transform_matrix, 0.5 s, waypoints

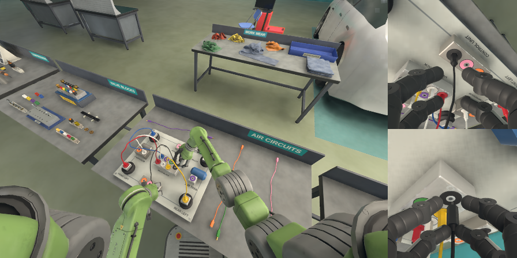R 478 108 108, -20 46 -87, -93 -37 1, 19, tips 19 -17 147, 18 18 147, -18 10 147, -18 -9 147. L 295 213 187, 39 11 -92, -29 96 0, 19, tips 18 17 147, 18 -17 147, -18 -18 146, -18 18 147. Base. Camera 107 3 894, 63 2 -78, 3 -100 0
right matrix: 0.316 -0.928 -0.196 0.478 -0.809 -0.372 0.456 0.108 -0.496 0.015 -0.868 0.108; gripper: 0.019; thumb: 0.019 -0.017 0.147; index: 0.018 0.018 0.147; middle: -0.018 0.010 0.147; ring: -0.018 -0.009 0.147
left matrix: -0.875 -0.292 0.386 0.295 -0.269 0.957 0.114 0.213 -0.403 -0.004 -0.915 0.187; gripper: 0.019; thumb: 0.018 0.017 0.147; index: 0.018 -0.017 0.147; middle: -0.018 -0.018 0.146; ring: -0.018 0.018 0.147
base: 0.000 0.000 0.000

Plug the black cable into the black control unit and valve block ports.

right matrix: 0.318 -0.928 -0.194 0.478 -0.808 -0.373 0.456 0.109 -0.496 0.012 -0.868 0.107; middle: -0.022 0.004 0.144; ring: -0.020 -0.002 0.144
left matrix: -0.875 -0.292 0.386 0.296 -0.269 0.957 0.113 0.213 -0.402 -0.005 -0.916 0.186; index: 0.018 -0.018 0.147; middle: -0.018 -0.018 0.147
